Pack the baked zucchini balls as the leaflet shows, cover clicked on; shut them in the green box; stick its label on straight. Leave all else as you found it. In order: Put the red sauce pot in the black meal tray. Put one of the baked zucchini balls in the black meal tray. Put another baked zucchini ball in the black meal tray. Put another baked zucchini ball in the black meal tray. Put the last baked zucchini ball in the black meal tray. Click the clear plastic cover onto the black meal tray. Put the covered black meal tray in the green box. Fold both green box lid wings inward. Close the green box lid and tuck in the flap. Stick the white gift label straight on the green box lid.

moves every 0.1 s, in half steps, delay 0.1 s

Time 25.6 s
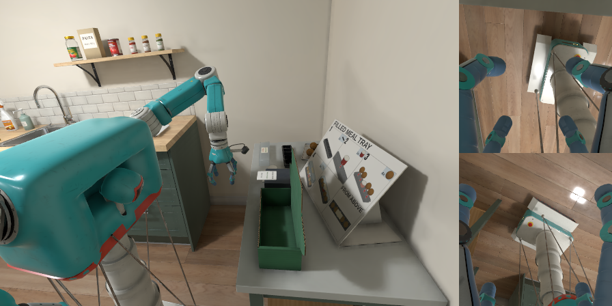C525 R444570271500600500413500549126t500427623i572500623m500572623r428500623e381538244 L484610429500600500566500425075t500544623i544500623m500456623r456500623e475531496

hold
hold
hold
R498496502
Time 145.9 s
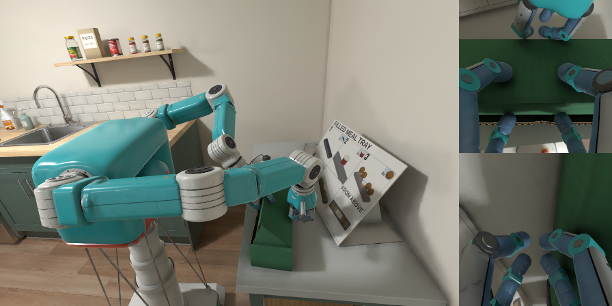C525 R546628391506597523447483583018t500484623i514500623m500516623r485500623e481565342 L519613399558580486539458418060t500536623i537500623m500463623r463500623e486547475

hold
hold
Ri512500503 L498504502500498498500
L494512503
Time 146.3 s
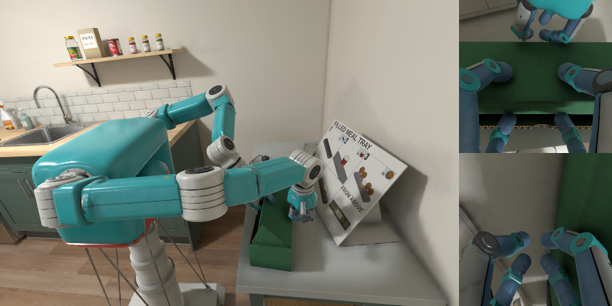C525 R546628391506597523447483583018t500484623i516500623m500516623r485500623e481565342 L519614399559579485537457418060t500536624i537500623m500463623r463500623e486547475

L492516503502498500500t500500499
L489516505502498504500
Ri511500503 L487514505503498510500
L483512504504500517500
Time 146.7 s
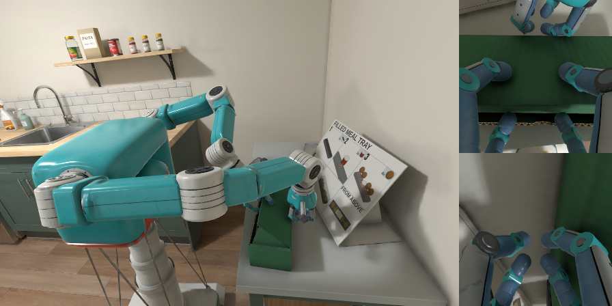C525 R546628391506597523447483583018t500484623i516500623m500516623r485500623e481565342 L517616399558580486539458418061t500538623i538500623m500463623r462500623e487548475

Ri510500503 L483512504504500521500t500498500i495500500m500504499r506500499
L485512504504498521500t500494499i489500498m500510498r512500497
Ri505500502 L487514505504498519500i490500498m500509498r510500497
Ri501500501 L487516505504500517500r508500498
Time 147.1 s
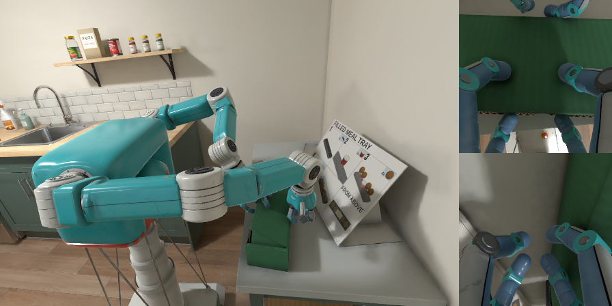C525 R545628391505597523447483583018t500484623i523500626m500516623r485500623e481565342 L514619400547588489544466417055t500535622i538500623m500467622r465500623e487550475

Ri499500500 L488518503504500515500t500499500i492500499m500501500r504500500
R498498502i497500499 L488518501503500512500i494500500m500498501r500500501
Ri495500498 L488520501501500510500t500501501i496500500m500496501r498500501
Ri494500498 L490520501501500508500t500505501i502500500m500492501r492500501
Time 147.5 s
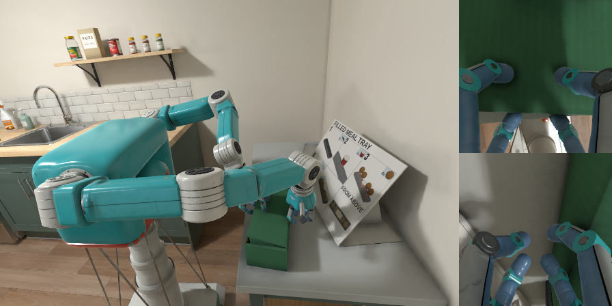C525 R545629392505597524447483583018t500484623i523500626m500516623r485500623e481565341 L512623400537592492547473416047t500532622i535500623m500471622r471500622e488552474

Ri494500498 L492522503t500504501i502500501m500491502r489500502
L494522503r485500504
L496522504502500502500m500497501r482500505
L498524504r478500505
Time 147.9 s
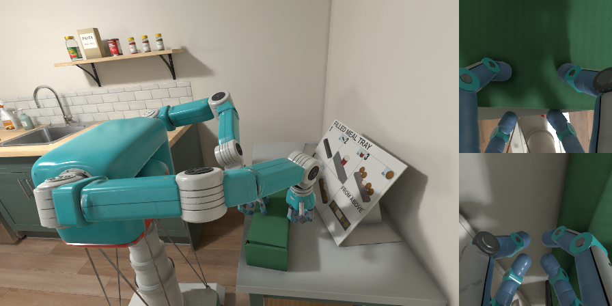C525 R545629392506597524447483583018t500484623i517500624m500516623r485500623e481565341 L511624400534594491548474416059t500536623i538500623m500464623r476500619e488554474

Li499500500r475500506
Lr472500506
Lr470500507
L498524504r467500506
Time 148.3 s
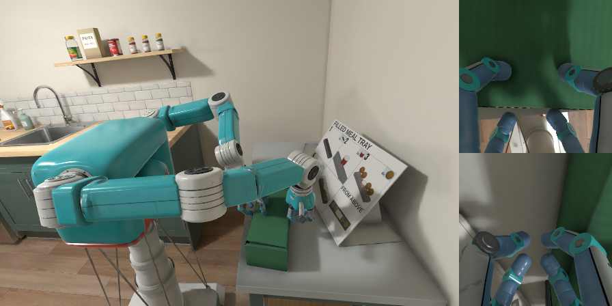C525 R545629392506597524447483583018t500484623i516500624m500516623r485500623e481565341 L511624400534594491548474416060t500536623i538500623m500463623r476500618e488554475

L498520504t500496500i495500500m500505500r485500508
L498504504t500488500i488500500m500512500r494500506
L498486504t500489500i488500500r496500505e496484498
L498470504t500495500i495500500m500506500r499500503e494474497
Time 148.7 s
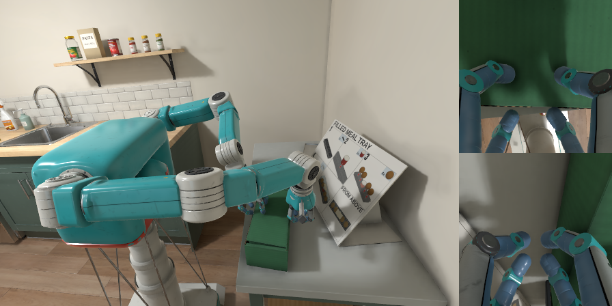C525 R545629392506597524447483583018t500484623i516500624m500516623r485500623e481565341 L511624400533594491548475416046t500529623i531500623m500469624r475500621e488554475

R498494500 L498456504t500499500i498500500m500502499r499500501
R502484500 L498458522499498494500t500495499i493500498m500508498r508500498
R506470501 L497472548497498488500t500499500i497500500m500502500r502500500
R504448500498500500500 L495488580498496480500t500496498i494500498m500506498r506500498
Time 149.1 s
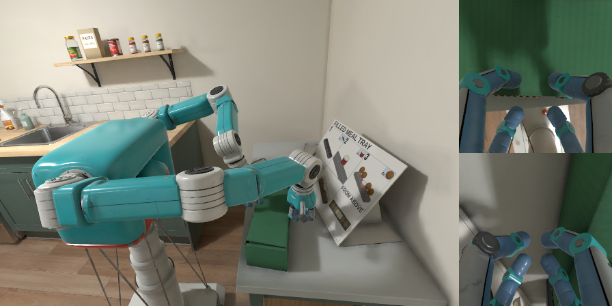C525 R546627391506597524447483583018t500484623i516500624m500516623r485500623e481565342 L511616404536593492548474416034t500524623i525500623m500476623r476500622e487548477

R492430497494500501500 L488498603497496475500t500501501i501500501m500498501r498500501
R458432495481502504500 L483508617495496473500t500501501
R420448497469504509500 L482516623495496471500t500502501i502500501m500497501
R405474501469504507500e484434484 L482518623495494469500
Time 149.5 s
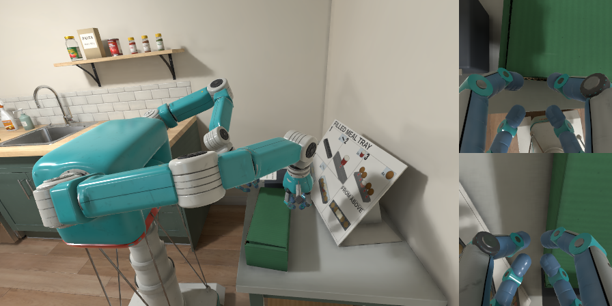C525 R540614391504599514448490585018t500484623i516500624m500516623r485500623e480556341 L509617427553584490544462419035t500524623i524500623m500476623r476500623e486544496

R411498508477502506500 L483520617495494469500
R428516516 L488518603495496471500e477526584
R449526522 L494516588495498475500e474526572
R466526520 L501512566496498479500
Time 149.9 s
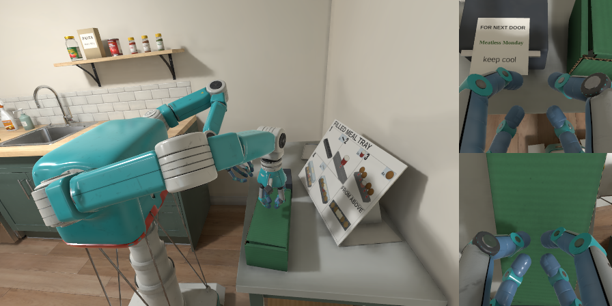C525 R522615393500600500450500587018t500484623i516500624m500516623r485500623e478546338 L507621452571570489537450422036t500525623i525500623m500475623r475500623e481548518

R476524515 L507508547496498481500
R487522509 L505504525
R494520503 L501500508500498496500
R496520502
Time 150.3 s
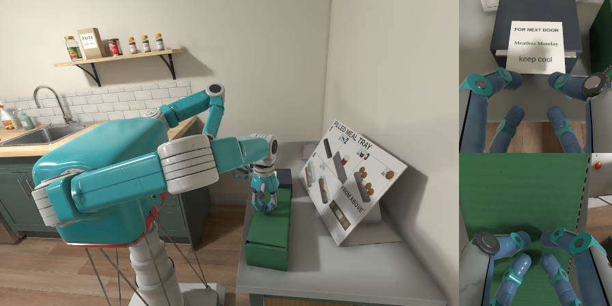C525 R518620396500600500450500587018t500484623i516500624m500516623r485500623e478547339 L508623460578562488533444424036t500525623i525500623m500475623r475500623e477553528

R496520502
R496518502
R496514502
R498508500
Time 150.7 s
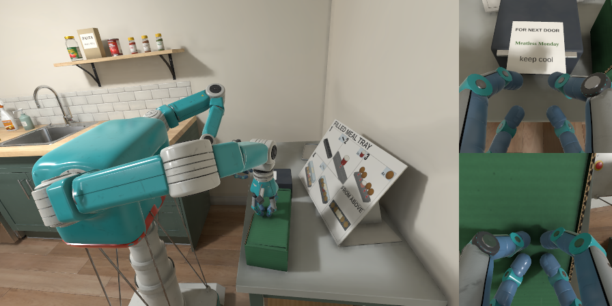C525 R518624396500600500450500587018t500484623i516500623m500516623r485500623e479549339 L508623460578561489533444424036t500525623i525500623m500475623r475500623e477553528

hold
hold
R499484492 L512512497500504498500t500495500i495500500m500505500r505500500
R502460484 L525524495498506496500e495564524
R510440469 L530522497499504494500t500495500i495500500m500505500r505500500
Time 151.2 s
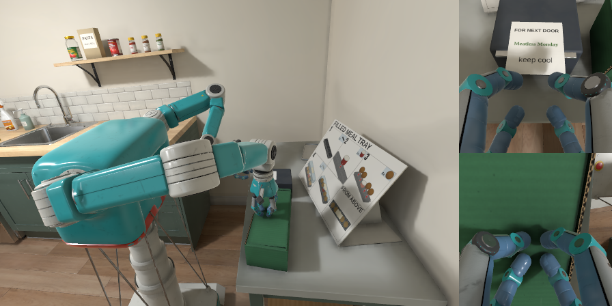C525 R518623395500600500450500587018t500484623i516500623m500516623r485500623e478549338 L509624460578561488532444423035t500524623i524500623m500476623r476500623e478554528

R514432449 L532510502t500495500i494500500m500505500r505500500e492550521
R515434437 L529500495t500495500i495500500m500505500r505500500e495530511
R515446439 L523498496t500495500i494500500m500505500r505500500e500508500
R511462459 L516496498t500495500i494500500m500506500r506500500
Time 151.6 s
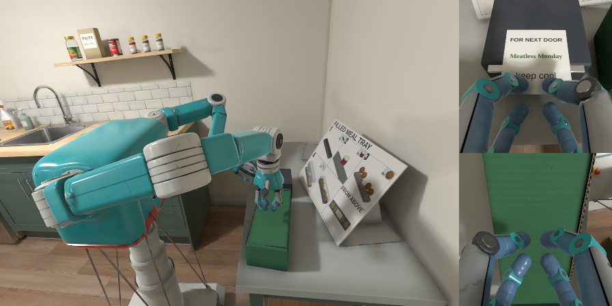C525 R521610385500600500450500587018t500484623i516500623m500516623r485500623e475543331 L516628459579559486529443423022t500517623i517500623m500482623r482500623e476565532

R504480478 L506498499t500495500i494500500m500506500r506500500
R501488494498500500500 Lt500495500i494500500m500506500r506500500
Lt500495500i498500500m500506500r506500500
R498498500 Lt500495500i499500499m500501499r501500499
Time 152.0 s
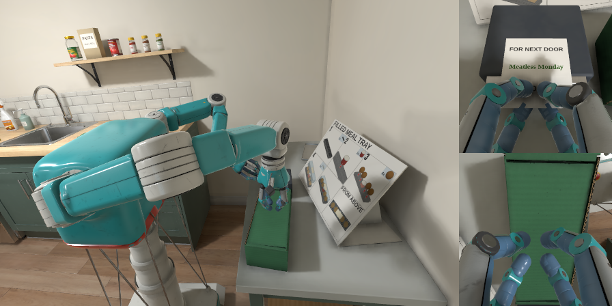C525 R522605379500600500450500586018t500484623i516500623m500516623r485500623e473541327 L519627459580559486529443423010t500511623i512500624m500488624r488500624e477565532

Lt500497500i496500499m500503499r503500499
L496496500t500489493i481500490m500518490r518500490
L492492501t500480484i470500477m500531477r531500477
L488484503t500474478i463500465m500537466r537500466
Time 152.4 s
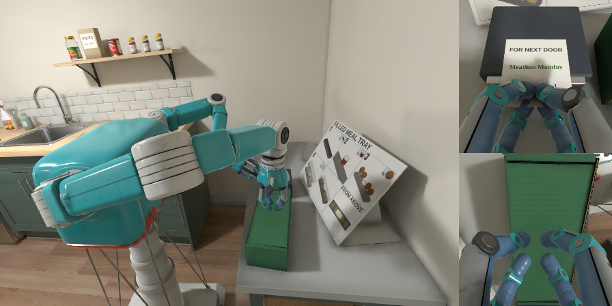C525 R522605379500600500450500586018t500484623i516500623m500516623r485500623e473541328 L519627459580558486529443423004t500508624i510500624m500490623r490500624e477565532

L477476504t500477480i465500466m500534468r534500468
L471462505t500478482i467500469m500532469r532500470
L479454504t500483488i473500478m500527478r526500479
L488462503t500485490i475500481m500524481r523500482
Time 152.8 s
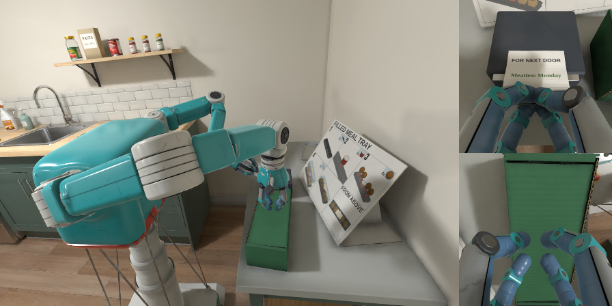C525 R522605379500600500450500586018t500484623i516500623m500516623r485500623e473541328 L515622459580559486529443423000t500505621i506500621m500494622r494500621e475562533

L492480501
hold
hold
hold
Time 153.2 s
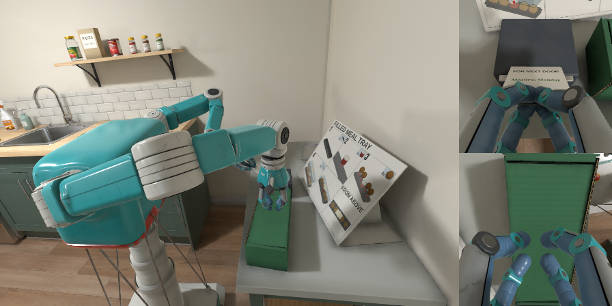C525 R522605379500600500450500587018t500484623i516500623m500516623r485500623e473541328 L514617460580559486529443423000t500506622i506500622m500494622r494500622e474559535

L498474496
L499454488500502498500e499466494
L500456464e516468468
L502468432498502498500
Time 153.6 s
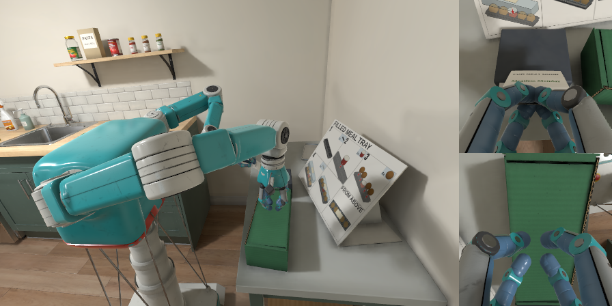C525 R522605379500600500450500586018t500484623i516500623m500516623r485500623e473541328 L514611458580558486528443423000t500506622i506500622m500494622r494500622e474555534

L505478404498504498500
L507484386500504496500e554504391
L506492378500504496500e548506379
L504496374498504496500e536512377
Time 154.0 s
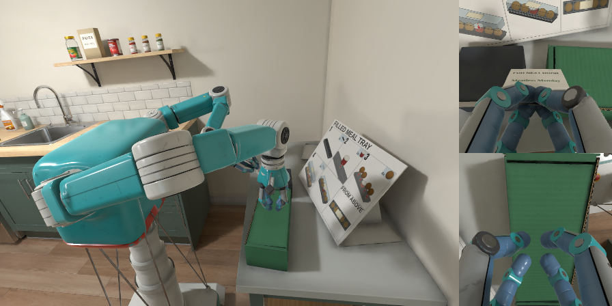C525 R523605379500600500450500587018t500484623i516500623m500516623r485500623e473541328 L515607435581557483525442422000t500506622i506500622m500494622r494500622e484554516

L504502376498506496500e523518380
L505506384498506496500e512520389
L503508398498504496500t500483488i474500479m501526479r525501480e505518404
L501510416498504496500t500481485i471500475m501529475r528501476
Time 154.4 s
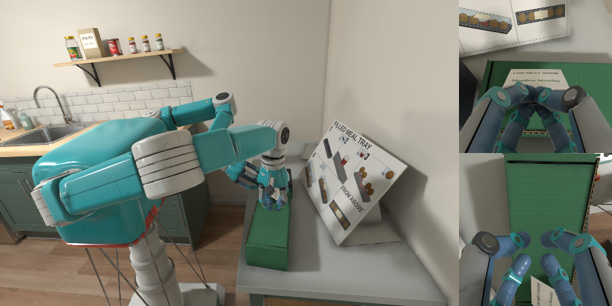C525 R522605379500600500450500587018t500484623i516500623m500516623r485500623e473540328 L517609409581554480521441422000t500506622i506500622m500494622r494500622e489557490

L501512440t500482487i472500477m501527477r527501478
L500512460500502498500t500485489i475500481m501524481r524501482
L498506480m501524481r524501482
L498500496498502500500m501524481r524502482
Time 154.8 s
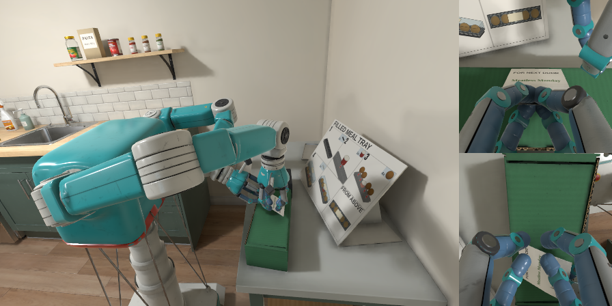C525 R522605379500600500450500586018t500484623i516500623m500516623r485500623e473540328 L517612397582553479518440422000t500505621i506500622m500494622r494500622e489561476

L498498502m501524481r524502482
Lm501524481r524502482
Lm501524481r524502482
Lm501524481r524502482
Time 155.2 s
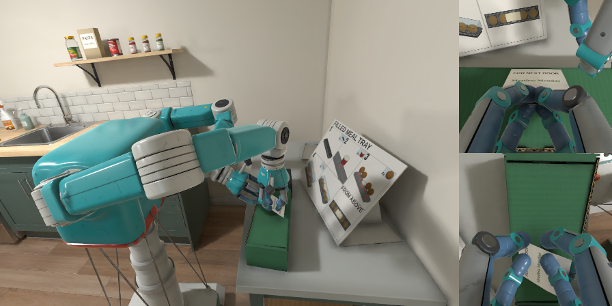C525 R522605379500600500450500586018t500484623i516500623m500516623r485500623e473540328 L517612396582553478518440422000t500506621i506500622m500494622r494500622e489561476

L498506502502500502500m501524481r524502482
L496524502505500511500m501524481r524502482
R503506512 L492532501505500513500m501525481r524502482
R510520537 L490530503m501525481r524502482
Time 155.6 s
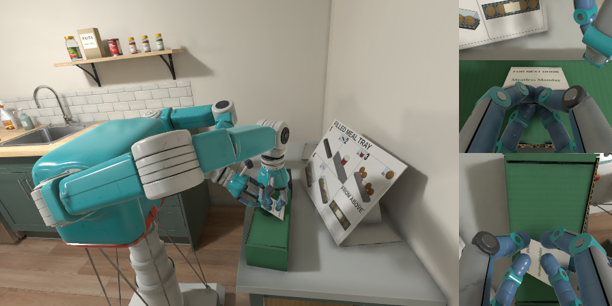C525 R523605379500600500450500587018t500484623i516500623m500516623r485500623e473540328 L517616397579557479521442421000t500506621i506500622m500494622r494500622e489562476

R516532556 L489528505m501525481r524502482
R517540562 L487526505t501485490m501525481r524502482
R514542556 L490520503m501525481r524502482
R509542543 L494508501m502525481r524502482
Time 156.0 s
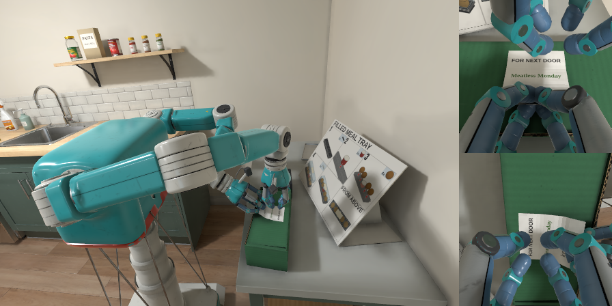C525 R526613391500600500450500586018t500484623i516500623m500516623r485500623e478546338 L514622397578559479522443421000t500506621i506500622m500494622r494500622e489567475

R503540527502500498500 Lm502525481r524503482
R499536510 Lm502525480r524503481
R496528500 Lm502525480r524503481
R494520497 Lt501485490m502525480r524503482
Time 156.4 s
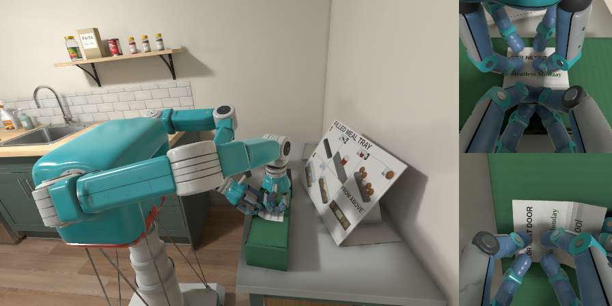C525 R527622396500600500450500586018t500484623i516500623m500516623r485500623e480552344 L514623397578559479522443421000t500506621i506500622m500494622r494500622e489568475

R494510497 Lt501485490m502525480r524503482
Lt501482487i472500477m502528476r527503478
R496506500500500502500 Lt501480485i470500473m502530472r530503474
Lt501478483i467500469m501533469r532502470
